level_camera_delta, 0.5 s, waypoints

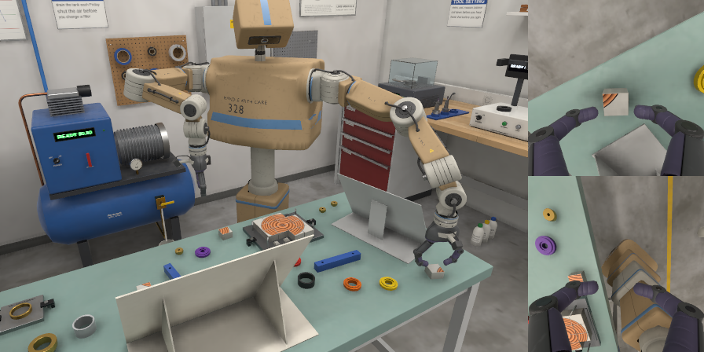R -230 596 1182, 0 100 0, -29 0 96, 46, tips 0 -31 130, 0 31 131. L 494 696 882, 0 100 0, -100 0 -9, 46, tips 0 32 130, 0 -31 131. Base. Camera 728, -1 41 91, 100 1 0

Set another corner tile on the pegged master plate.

R500500500500500500501t500500500i500501500 L500512500499500500501i500499500 B500500500
